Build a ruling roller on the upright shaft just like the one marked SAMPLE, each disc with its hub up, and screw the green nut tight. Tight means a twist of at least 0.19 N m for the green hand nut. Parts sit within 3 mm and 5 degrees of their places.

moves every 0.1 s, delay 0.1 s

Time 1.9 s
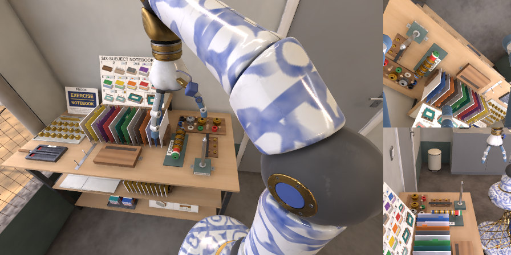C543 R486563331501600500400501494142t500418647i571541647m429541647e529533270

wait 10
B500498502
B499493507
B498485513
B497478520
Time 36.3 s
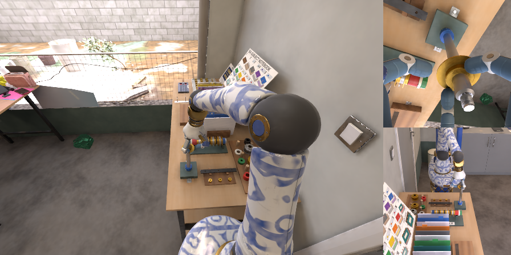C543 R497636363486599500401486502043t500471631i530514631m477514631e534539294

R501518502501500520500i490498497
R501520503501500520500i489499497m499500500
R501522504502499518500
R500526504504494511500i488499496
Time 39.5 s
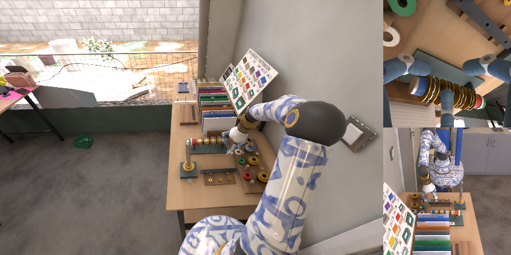C543 R549655380477597505404478483043t500470632i526515633m474515633e559551307

R552503523497509489500
R551506523497509489500
R548512521496508490500
R538519517497507492500
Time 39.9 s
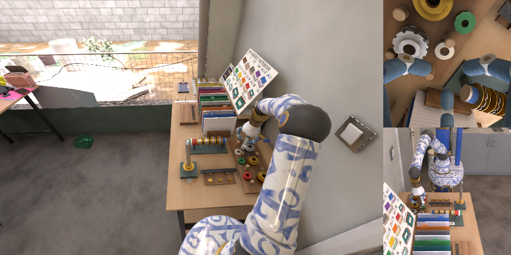C543 R571657389492600503400492496043t500470632i526515633m474515633e562559315

R522524510499504495500
R508520504500502497500
R502511501
hold
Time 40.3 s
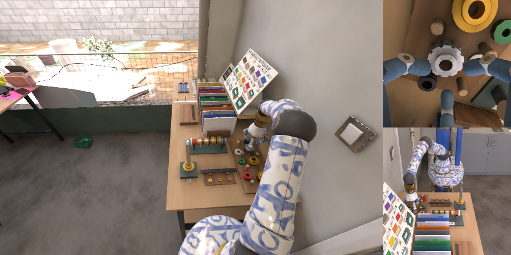C543 R582665394499600500400499503043t500470632i526515633m474515633e564568322

R500500500
hold
hold
R500507500
R500514500
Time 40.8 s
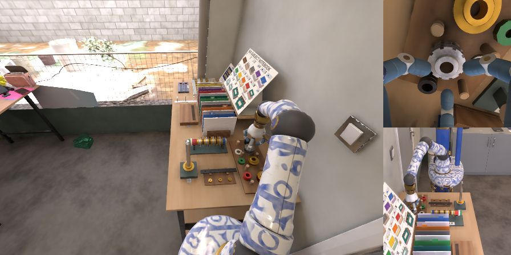C543 R582666394500600500400500503043t500470632i526515633m474515633e564568322

R500517501
R500515500
R500509500
hold
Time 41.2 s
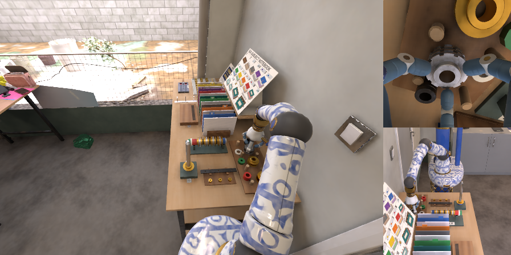C543 R582672394500600500400500503043t500470632i526515633m474515633e564571324

hold
Rt500503500i495497500m505497500
Rt500508500i491495500m509495500
Rt500506500i494497500m504498500
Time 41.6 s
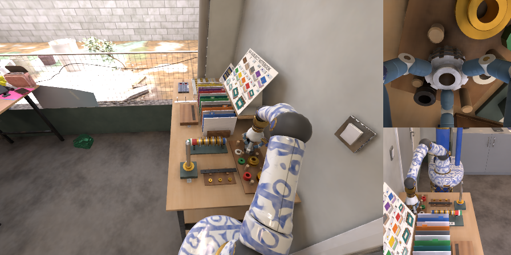C543 R582672394500600500400500503039t500472632i524513632m477514633e564571324

Rt500504500i496498500m499500500
Rt500499499i497499498m503498498
R500501500t500503498i493496496m509495496
Rt500507496i488493493m514492492
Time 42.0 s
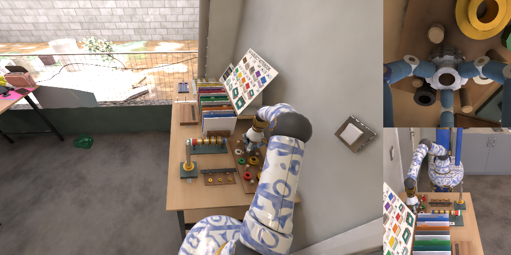C543 R582672394500600500400500503032t500475632i520512632m479512632e564571324

Rt500507497i490494494m512494494
Ri490495494
hold
Ri489494494
Rm511494494
Rt500507496i489494493
hold
R500496500i488494493m512494493
R500489500
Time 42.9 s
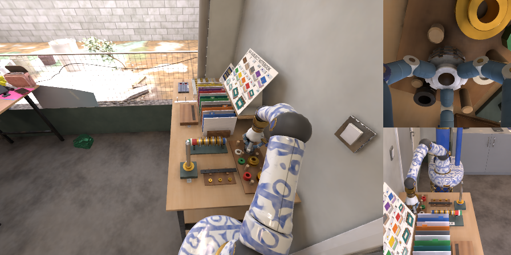C543 R582672394500600500400500503029t500476631i519511632m480511632e564571324

R499476499
R497461499
R492452497500499500500
R486450495e485476485
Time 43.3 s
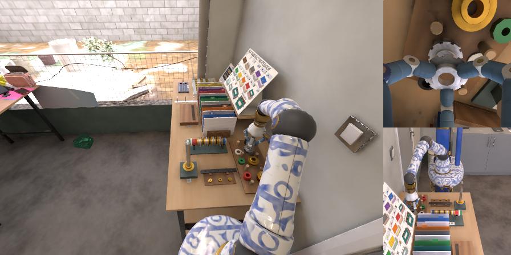C543 R581661394500600500400500503029t500476631i519511632m480511632e563566321

R477453491
R468458489
R461465486
R456472484
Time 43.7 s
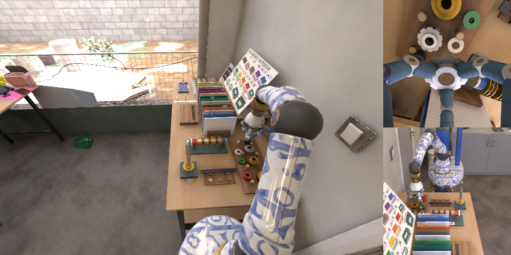C543 R570642390500600501400500503029t500476631i519511632m480511632e556556314

R453476483
R452479482
R451480482
R451480482
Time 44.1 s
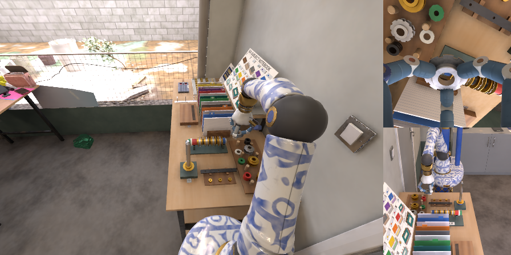C543 R551632382500600501400500503029t500476631i519511632m481511632e547546305

R451480482
R451481482
R451482482499499500500
R451485482
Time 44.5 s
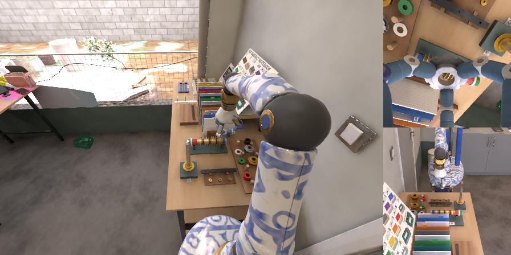C543 R531624375500600501400500503029t500476631i519511632m481511632e540541297

R450488482
R450492482499500501500
R450497481
R451501482
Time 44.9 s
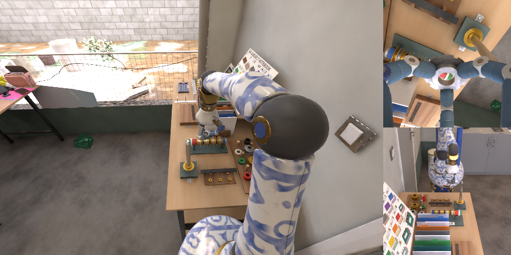C543 R510620367500600500400500502029t500476631i519511632m481511632e534538291

R458503484
R469503489
R481502493
hold
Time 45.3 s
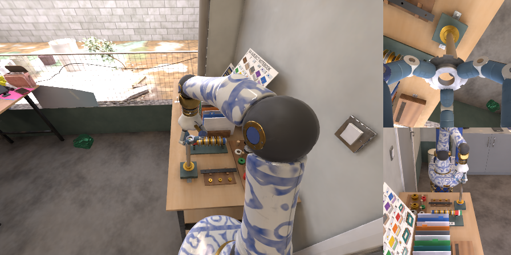C543 R495621361500600500400500502029t500476631i519511632m481511632e530538290

hold
R501500500
R500500500
R500501500
R500503501i489493493
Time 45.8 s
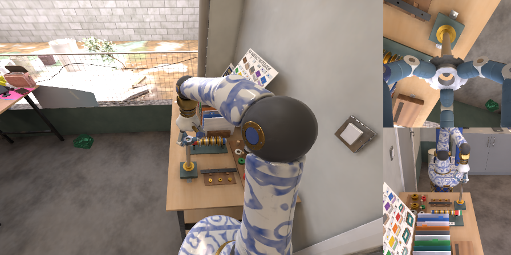C543 R494622360500600500400500502029t500476631i519511632m481511632e529538290

R500505501
R500506501
R500505500
R500505500
